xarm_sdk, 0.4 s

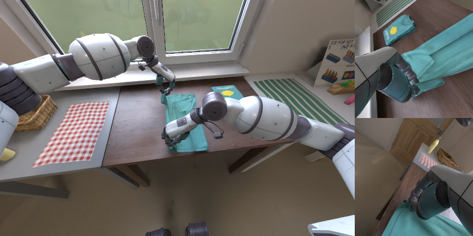R 479 -28 59, 1 16 -99, 0 99 16, 0, tips 22 53 151, 30 70 154, 6 66 152. L 783 -12 108, 0 17 -99, 1 99 17, 0, tips 21 -51 151, 29 -69 154, 6 -67 152. Base. Head -8 52. Camera 228 -10 561, 61 -9 -79, -14 -99 0
right.set_servo_cartesian([479.2, -28.3, 58.8, 170.7, 0.6, 179.8])
right.set_gripper_position(0)
right.move_thumb(22.2, 53.1, 151.1)
right.move_index(30.5, 70.5, 153.9)
right.move_middle(6.3, 66.2, 151.9)
left.set_servo_cartesian([783.0, -12.4, 107.8, 170.3, -0.2, 179.4])
left.set_gripper_position(0)
left.move_thumb(21.1, -51.2, 151.3)
left.move_index(29.3, -69.4, 154.1)
left.move_middle(5.6, -66.6, 151.9)
base.move(0.0, 0.0, 0.0)
head.move(-8.0, 51.9)

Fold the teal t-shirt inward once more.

right.set_servo_cartesian([479.4, -37.5, 59.3, 165.2, 0.5, 179.8])
right.move_thumb(25.2, 74.5, 141.8)
right.move_index(29.0, 53.8, 147.5)
right.move_middle(6.6, 62.3, 149.8)
left.set_servo_cartesian([783.1, -46.9, 112.4, 164.9, 0.0, 179.4])
left.move_thumb(24.4, -74.0, 141.5)
left.move_index(29.1, -52.3, 147.2)
left.move_middle(6.2, -63.0, 150.0)
head.move(-8.1, 51.9)
